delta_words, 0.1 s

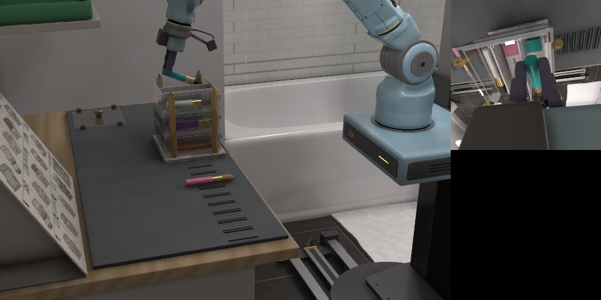R -148 451 1578, -26 96 -8, -29 0 96, 16. Base. Camera 665, 0 39 92, 100 1 0

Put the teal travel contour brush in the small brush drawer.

R down 18 tipaway 0 close 5
